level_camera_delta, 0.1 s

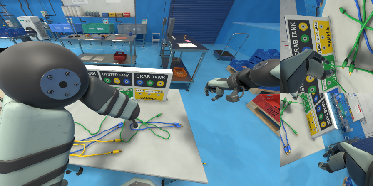R 321 294 307, 19 98 6, -32 0 95, 10, tips 13 23 105, 13 56 105, 5 37 63, -8 34 55. L -71 454 385, -50 77 40, -59 3 -80, 11, tips 13 -23 104, 12 -56 105, 6 -37 62, -8 -34 56. Base. Head 7 41. Camera 1369, 0 66 75, 100 0 0

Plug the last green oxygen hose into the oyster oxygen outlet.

R500500500500500500499t500500500i500499501m500500500r500500500 L501506502500500500499t499500500i500500500m500500500r500500500 B500500500
